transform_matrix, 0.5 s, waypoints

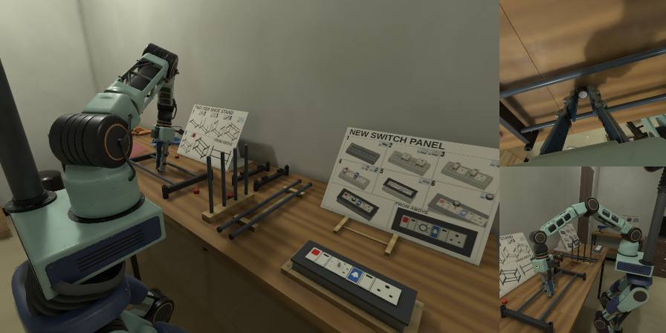R 401 452 36, -23 0 -97, -1 -100 0, 25. Base. Camera -124 -544 445, 71 61 -36, 65 -76 1
matrix: 0.972 -0.010 -0.233 0.401 -0.011 -1.000 -0.002 0.452 -0.233 0.005 -0.973 0.036; gripper: 0.025
base: 0.000 0.000 0.000

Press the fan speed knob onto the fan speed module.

matrix: 0.973 -0.010 -0.232 0.421 -0.011 -1.000 -0.003 0.391 -0.232 0.005 -0.973 0.121; gripper: 0.014
